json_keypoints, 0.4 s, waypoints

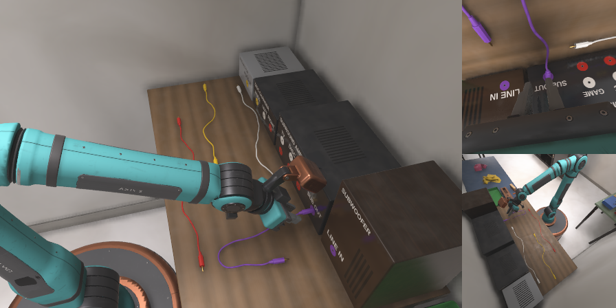R 590 102 875, 66 20 -72, -28 96 1, 24. Camera 435 -369 1580, 1 69 -72, 100 -2 0
{"arm": {"points": [510.3, 77.9, 961.7, 596.0, 80.4, 874.9, 583.6, 122.9, 875.1]}}

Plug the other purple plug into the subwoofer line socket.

{"arm": {"points": [449.0, -7.5, 927.3, 544.6, 4.1, 852.4, 529.6, 45.7, 852.7]}}
